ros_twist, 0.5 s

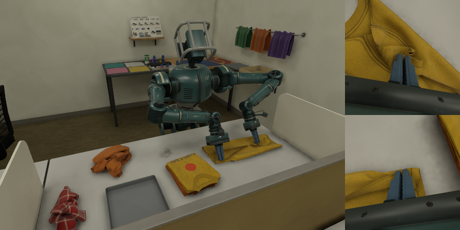R 484 -31 25, 53 -1 -85, 2 -100 3, 3. L 433 237 32, 58 8 -81, 42 -89 21, 3. Base. Camera 1192 -552 706, -83 30 -46, 34 94 0

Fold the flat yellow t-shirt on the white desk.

right_twist: {linear: {x: 0.002, y: -0.001, z: 0.008}, angular: {x: 0.00, y: 0.02, z: 0.00}}
right_gripper: {position: 0.000}
left_twist: {linear: {x: 0.000, y: -0.002, z: 0.014}, angular: {x: 0.00, y: 0.00, z: -0.03}}
left_gripper: {position: 0.005}
cmd_vel: {linear: {x: 0.000, y: 0.000}, angular: {z: 0.000}}
